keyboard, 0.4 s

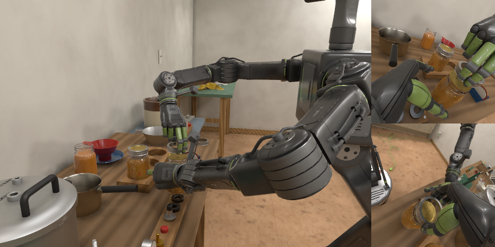R -24 336 905, 0 100 0, 31 0 -95, 66, tips 16 6 124, 24 86 125, 6 86 125, -10 43 56, -22 42 51. L -40 400 835, 17 50 85, 98 0 -19, 96, tips 15 12 123, 23 -101 126, 7 -106 125, -10 -40 66, -22 -39 60. Base. Camera 500, 0 27 96, 100 -1 0

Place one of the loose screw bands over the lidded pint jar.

R> x15 thumb 0 -1 1 L> d7 f19 w34
